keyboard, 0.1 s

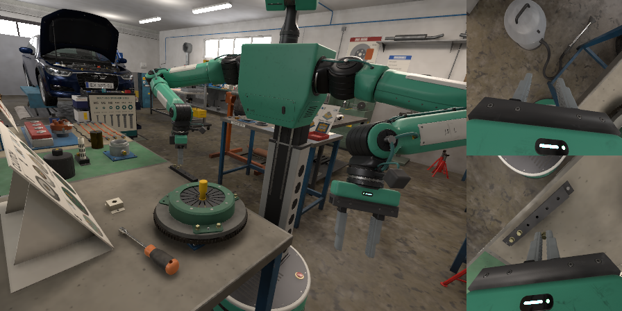R -195 366 930, 0 100 0, 23 0 -97, 9. L 264 292 367, -8 94 -33, -97 1 26, 46. Base. Camera 445, 3 33 94, 100 -9 0

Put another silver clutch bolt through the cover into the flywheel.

R> d1 r4 s21 x9 L> s1
